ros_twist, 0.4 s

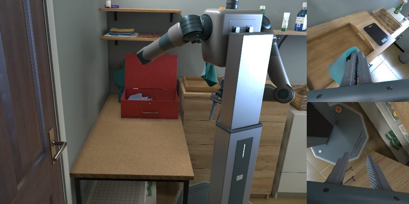R 129 -30 852, 5 19 -98, 95 30 11, 44. L 373 -130 1273, 9 -77 -63, -81 -43 40, 4. Base. Camera -1145 1046 1548, 84 -42 -34, -43 -90 2

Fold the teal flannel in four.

right_twist: {linear: {x: 0.000, y: -0.001, z: 0.000}, angular: {x: 0.00, y: 0.00, z: 0.00}}
right_gripper: {position: 0.044}
left_twist: {linear: {x: 0.000, y: -0.001, z: 0.000}, angular: {x: 0.00, y: 0.00, z: 0.00}}
left_gripper: {position: 0.000}
cmd_vel: {linear: {x: 0.002, y: -0.003}, angular: {z: 0.108}}
